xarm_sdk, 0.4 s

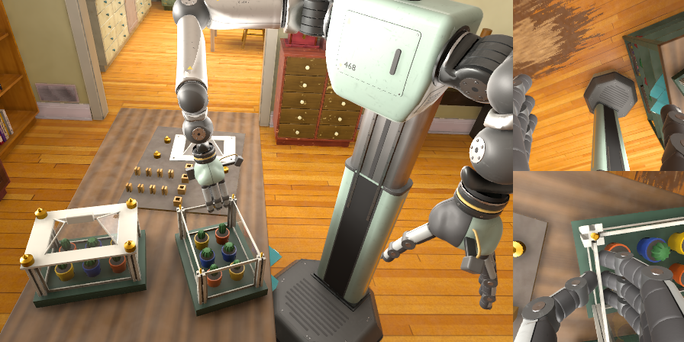R 475 -168 135, -8 23 -97, 40 90 18, 0, tips 0 -9 145, 23 7 147, 0 8 146, -23 8 146. L 448 383 378, -1 0 -100, 40 -92 0, 126, tips 0 76 145, 23 -74 147, 0 -74 147, -23 -74 147. Base. Camera 931 440 847, -56 -56 -61, -74 67 6
right.set_servo_cartesian([475.0, -167.5, 135.0, 169.6, -9.3, 157.9])
right.set_gripper_position(0)
right.move_thumb(0.0, -8.9, 145.1)
right.move_index(23.0, 7.4, 147.0)
right.move_middle(0.0, 8.1, 146.4)
right.move_ring(-23.0, 8.5, 146.5)
left.set_servo_cartesian([447.9, 382.8, 377.6, -179.8, 0.3, 23.8])
left.set_gripper_position(850)
left.move_thumb(0.0, 75.7, 144.9)
left.move_index(23.0, -74.1, 146.5)
left.move_middle(0.0, -74.1, 146.5)
left.move_ring(-23.0, -74.1, 146.5)
base.move(0.0, 0.0, 0.0)

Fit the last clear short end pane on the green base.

right.set_servo_cartesian([474.1, -167.5, 132.4, 169.7, -9.4, 158.4])
right.set_gripper_position(26)
right.move_thumb(0.0, -11.9, 145.1)
right.move_index(23.0, 10.5, 147.0)
right.move_middle(0.0, 10.8, 146.3)
right.move_ring(-23.0, 11.1, 146.3)
left.set_servo_cartesian([448.3, 382.9, 377.3, -179.8, 0.3, 23.8])
base.move(0.0, -0.1, 0.0)
